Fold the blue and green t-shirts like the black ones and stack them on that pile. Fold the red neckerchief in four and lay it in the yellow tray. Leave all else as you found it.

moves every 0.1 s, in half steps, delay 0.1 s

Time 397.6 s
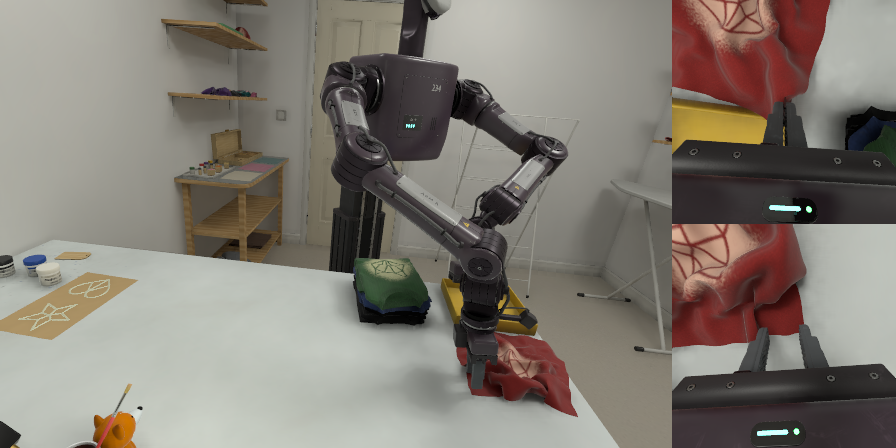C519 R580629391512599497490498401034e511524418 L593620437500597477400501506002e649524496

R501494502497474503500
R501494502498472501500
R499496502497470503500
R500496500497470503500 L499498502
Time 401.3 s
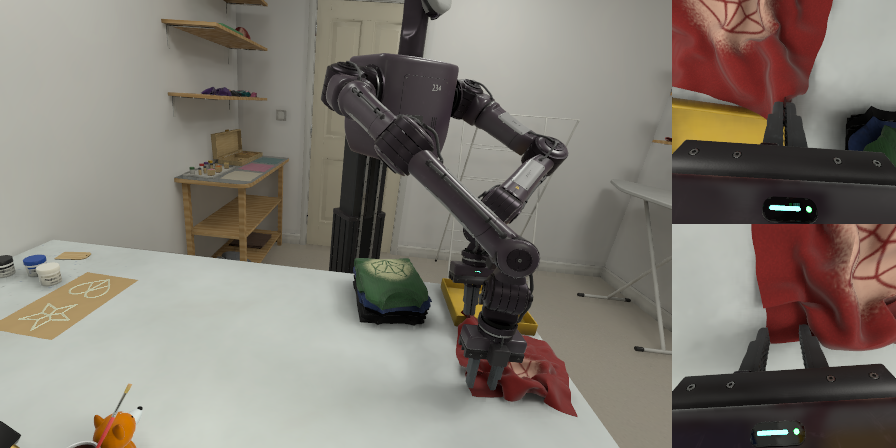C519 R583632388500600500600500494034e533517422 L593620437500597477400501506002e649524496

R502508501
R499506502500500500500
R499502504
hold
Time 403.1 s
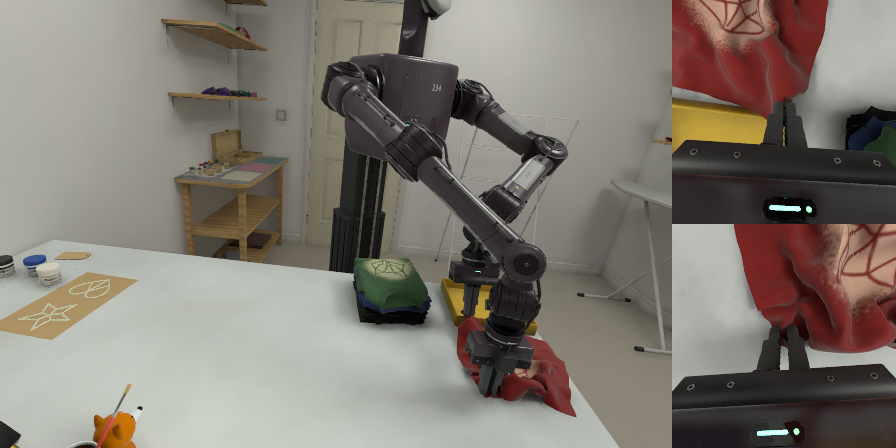C519 R587634388500600500600500494008e539520427 L593620437500597477400501506002e648524496

R499500504
R501498504
R501498504
R501498504
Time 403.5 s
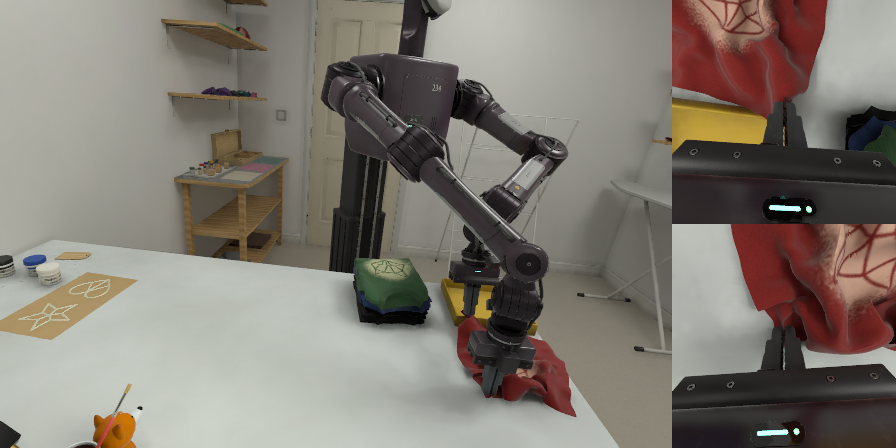C519 R588634388500600500600500495002e541520428 L593620437500597477400501506002e649524496

hold
hold
R497498503
hold
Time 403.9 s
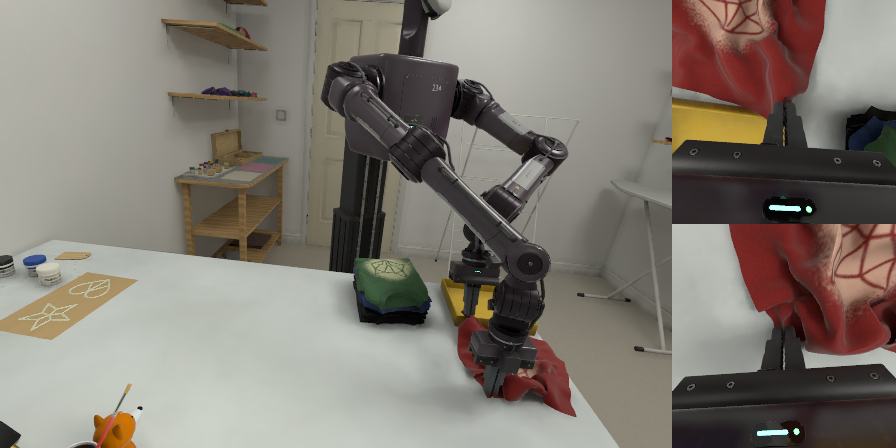C519 R588634388500600500600500495002e541520428 L593620437500597477400501506002e649524496

hold
hold
R493488504500502500500 L499490502502502499500e499490489
R491478504 L501480502504502499500
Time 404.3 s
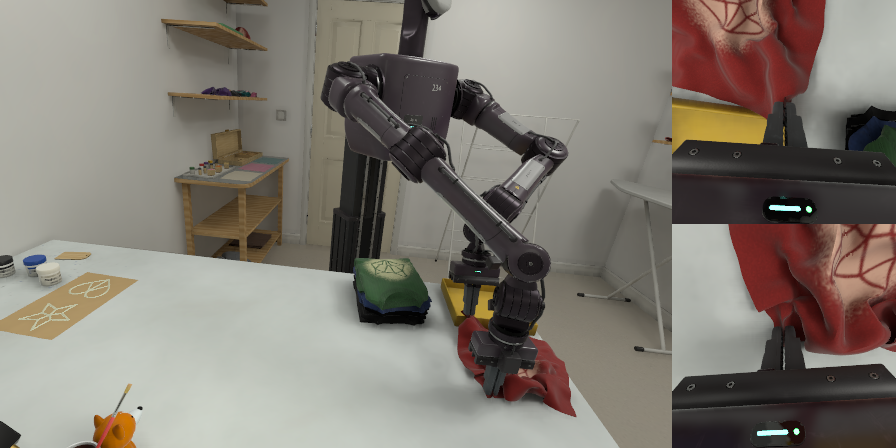C519 R588634388500600500600500494002e541520428 L593620437500597477400501506002e649524496

R489470501502502499500 L501476502504502499500
R489468501502502499500 L501474502504504499500
R489466503502504499500 L501472502506504500500
R491464504502504499500 L503472503506504500500
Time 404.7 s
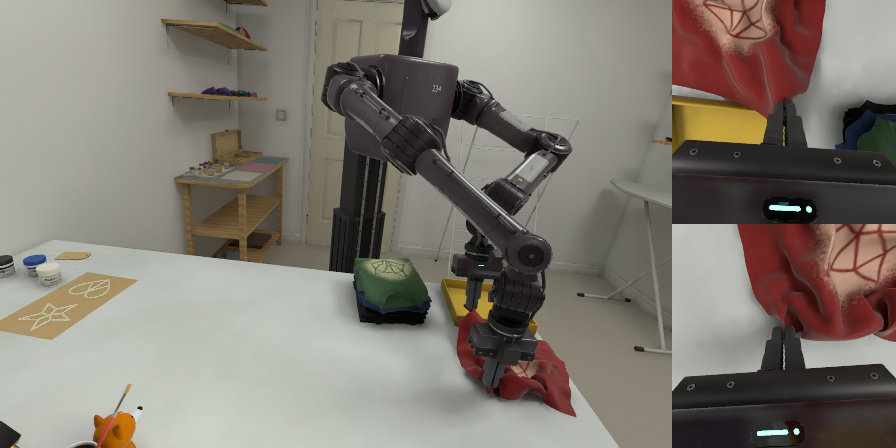C519 R586628387501600501600500493002e536515422 L594615437500598481400501508002e649521494

R491460502502504499500e490472483 L503470503504506499500
R494458500502504499500 L505466504503510497500
R494456500502506499500 L507464506503512497500
R494456500502508499500 L509464506503510497500
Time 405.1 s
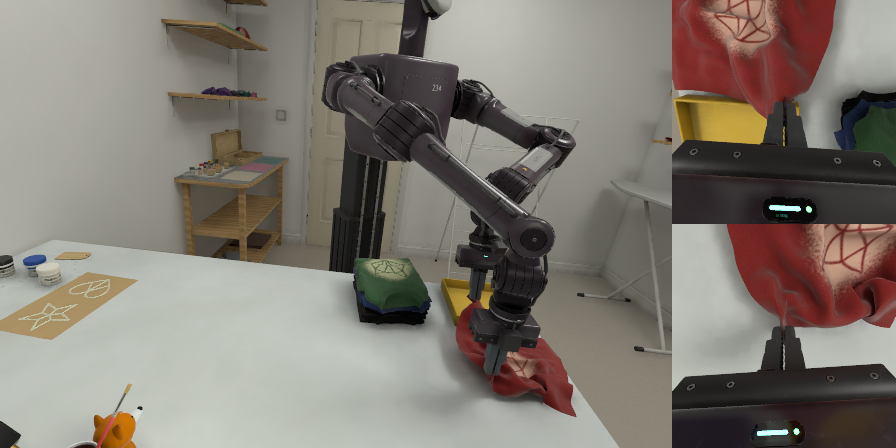C519 R585619387502600503599499489002e530509418 L595608437500599484401502514002e650517493

R494452498501510498500 L511464507505510495500
R494450498501510498500 L511462505505512495500e503472488
R494450498501510498500 L509458505504512495500e506460487
R496448499501510496500 L513458506504512495500e502450484
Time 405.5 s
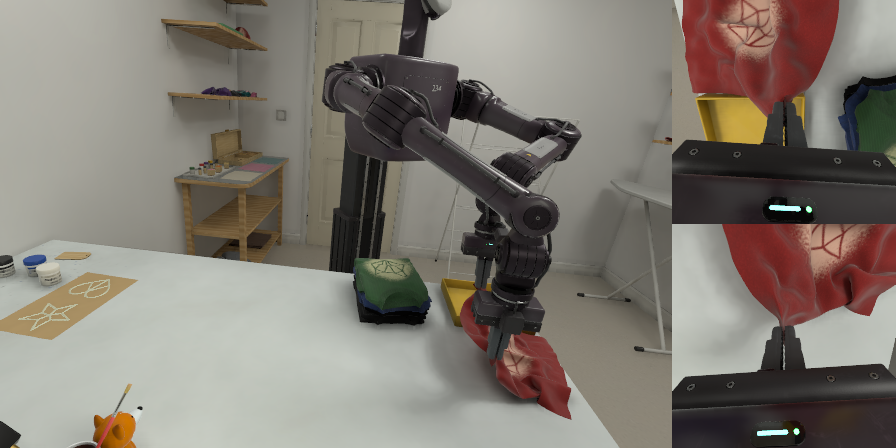C519 R584607386504600503598497481002e523501413 L597598438502599487403505524002e652510491

R496446501501510496500 L514456504502514494500e504444486
R495446503501510498500 L514456502500516492500e505442489
R495446503499514496500 L516454502500516492500e503440490
R493446504498516493500 L516454502500514492500e500440492
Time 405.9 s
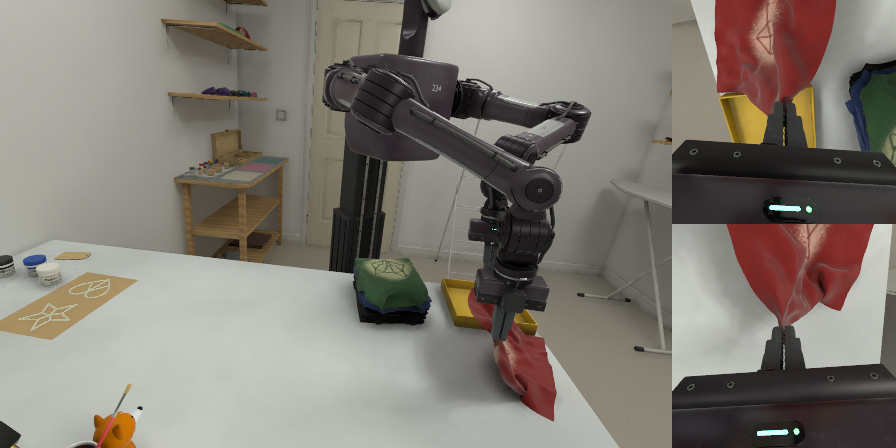C519 R583597386506600503596495474002e518496412 L600590439505599488406509534002e652500489

R486446506498518493500 L516454500498514491500e498440493
R483444508496518491500 L516454502498516491500e497438497
R481446509496518491500 L516454502500516492500e494440498
R478446511496518491500 L516454500500516492500e492442500
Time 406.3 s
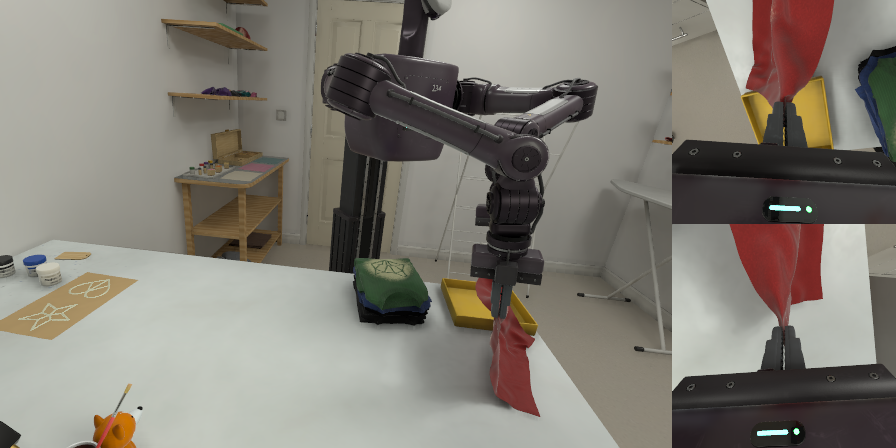C519 R580583387514599499590487459002e503490410 L605579438511598486413516546002e652483488

R478448511496518493500 L515456498500516492500e493452502
R478450511496518493500 L515458498498516491500e493454504
R480452511496518493500 L513460497496516491500e490450506
R482454512496518493500 L511460497496514491500e495456509
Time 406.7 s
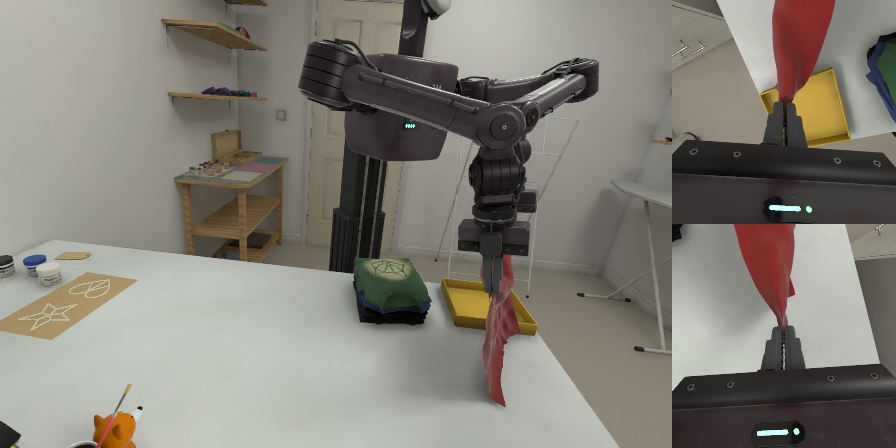C519 R575572389520598493583480448002e492486410 L608569437516597483420523556002e651471489

R482454512493518494500 L509460496496514493500
R483456510491518494500 L512462495494514492500
R486460513493518494500 L510466494494514492500
R486460515493516496500 L508466494496514493500
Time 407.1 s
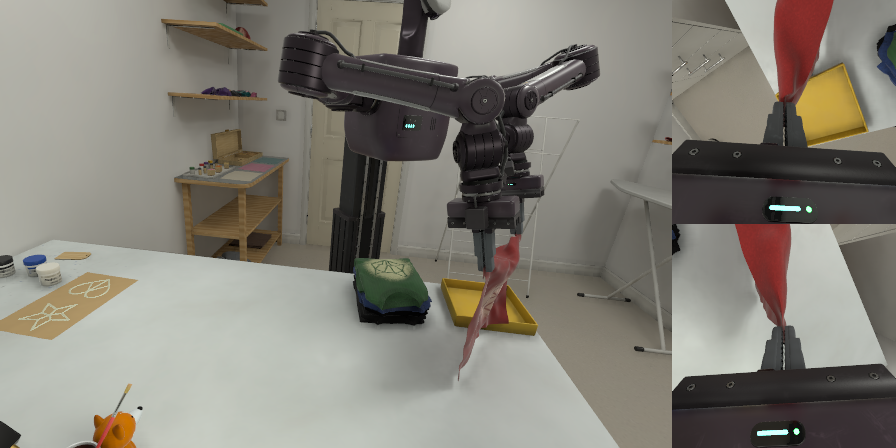C519 R572564390523596485574473439002e485484412 L610562436519596478427529562002e650466491

R486464515493516496500 L508468494496514493500
R488466513493516496500 L508470494496512493500e492468508
R486468513493514496500 L508470494496512493500e487462509
R488468515493512496500 L505472495496512493500e489468509
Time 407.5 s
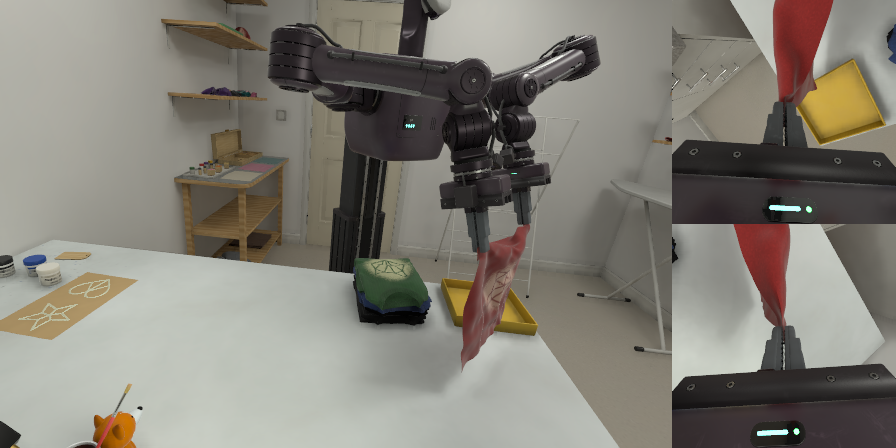C519 R569556393524594477565467432002e480482413 L611555434522594473436535568002e650461493

R488470515493514496500 L503474497495510495500e494480509
R492472514493512496500 L504476495497510495500
R492478514495510496500e495482505 L504478493497508495500
R492478512495510496500e496476505 L504480493497508495500
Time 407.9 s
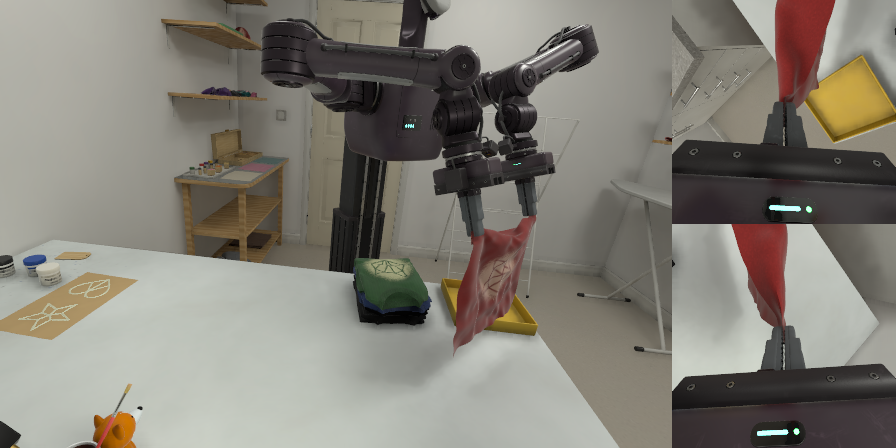C519 R566550396525592470558461428002e477480415 L612550432523592469443539572002e648455496

R491480512494510498500e499478504 L504482495497508495500
R492484512496508499500e499486502 L502484499497506497500
R497488510e502492501 L502490501
R499494504500502500500 L501496502498502499500
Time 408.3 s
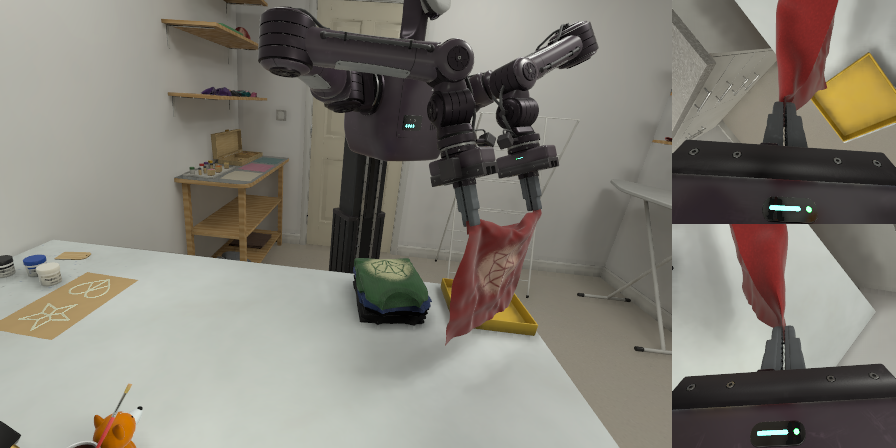C519 R564546397524591465552458426002e475476416 L613546431524591465448542574002e648453497

hold
hold
hold
hold
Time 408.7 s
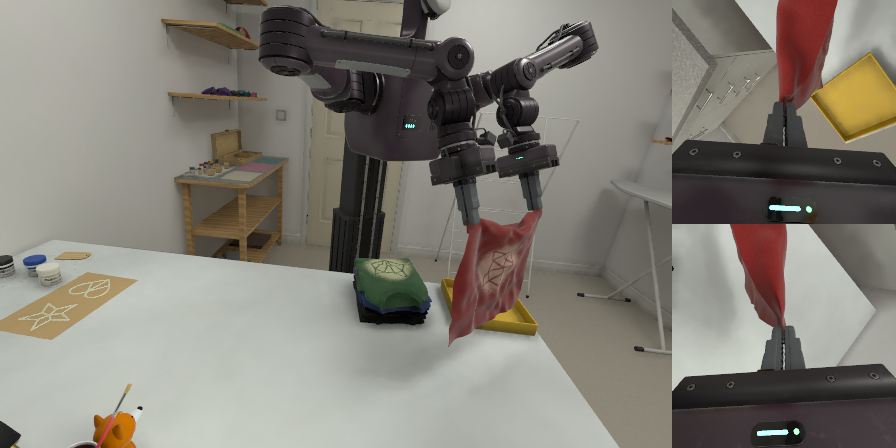C519 R564546397524591465552458425002e475475416 L613546431524590465449543574002e648453497

R501500504
R503500505
R501498504
hold
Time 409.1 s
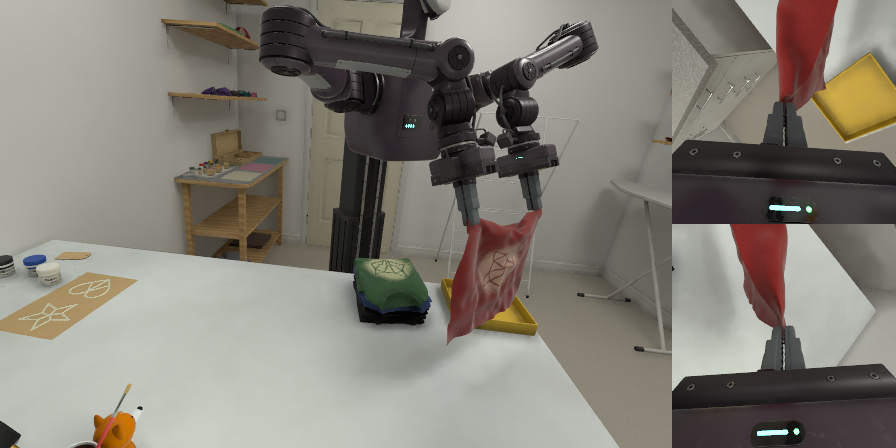C519 R564546398524591465552458425002e476475416 L613546431524590465449543574002e648453497

hold
hold
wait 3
R501494504498496499500 L495494511500496500500
R501488504499490498500e492492506 L488490520499490498500
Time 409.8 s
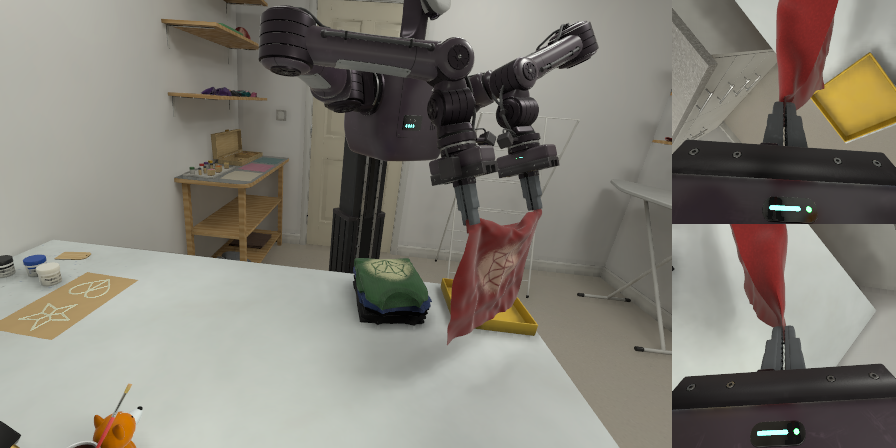C519 R564546398524591465552458426002e475475416 L613546431524590465448543574002e648453497

R501484504499486498500e487486509 L482486526499486498500e473476493
R501482504497484497500e485490508 L477482531499484498500e462462496
R500482506497482497500 L475480532497482497500e455458496
R500480506499482498500 L474480534497482497500e453458498
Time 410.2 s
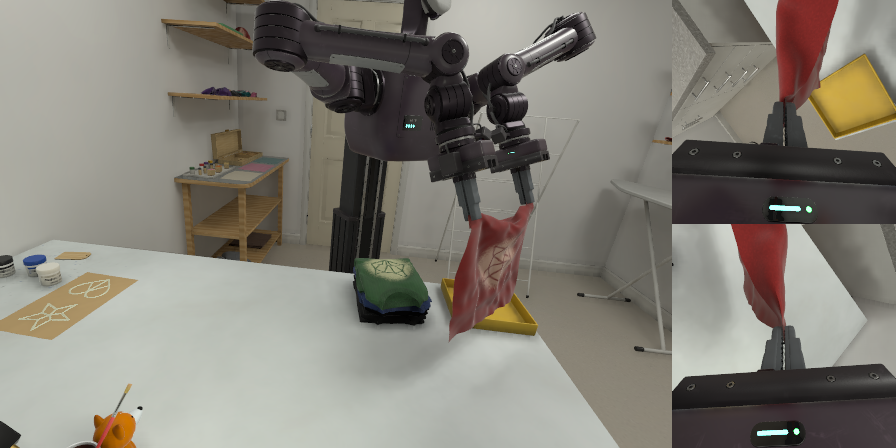C519 R565544398529590466558456431002e472473418 L609544436529590467442544569002e643448496

R503478505497480497500 L475480537497480497500e450460501
R505478505497480497500 L475480539497478497500e447460504
R502478507497480497500 L475480539499480498500e446462506
R502478507497480497500 L474480536499482498500e448464509
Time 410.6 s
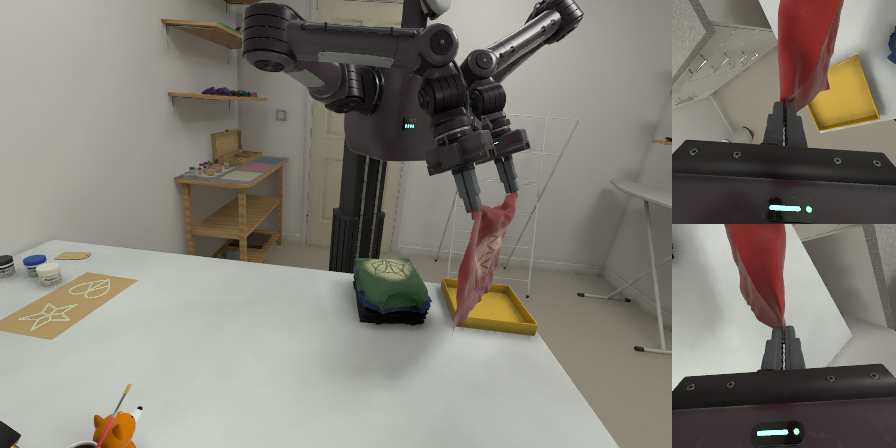C519 R565539399535589470567453442002e467474420 L603539443536588469433547558002e631438497

R502480507499482498500 L476482535499482498500e449468511
R501482504499484498500 L479484532499482498500e453472512
R501486504497486497500 L484486527498486499500e466482509
R503488505499488498500 L488488522498490499500
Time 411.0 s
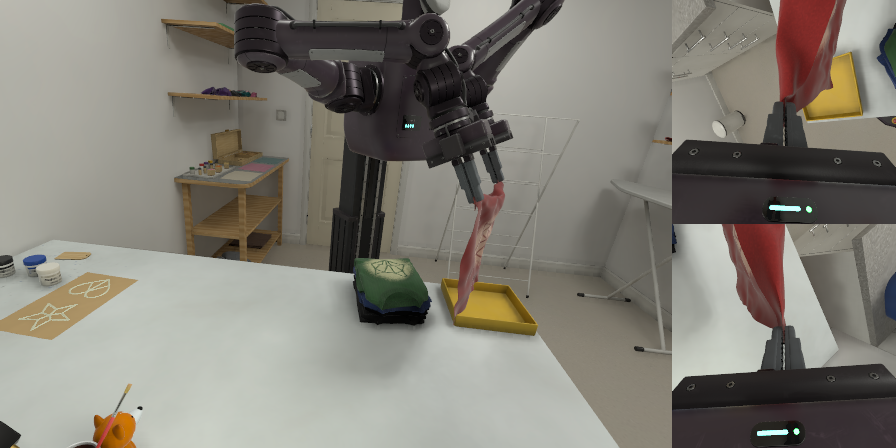C519 R565535399542587474574451454002e462475423 L597535451542587474426550546002e618430500

L494494515
L498498508500498500500
hold
L501498502
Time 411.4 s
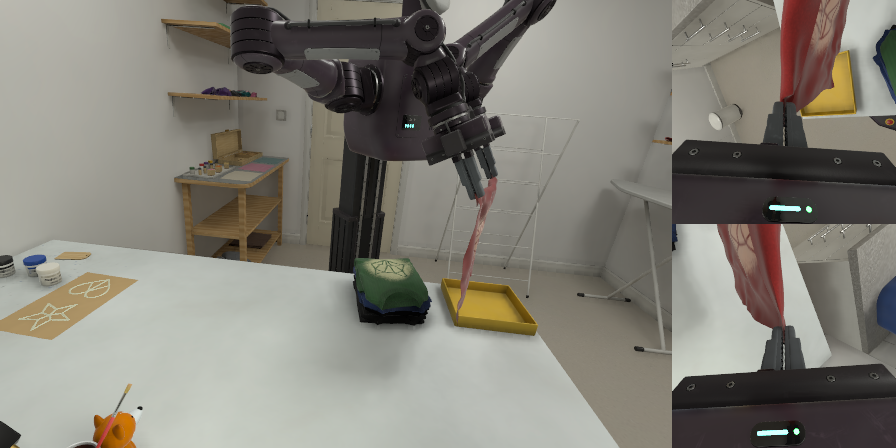C519 R565534399543587475575450457002e462475423 L596534453543587475425550543002e617429500

hold
hold
hold
B497497497
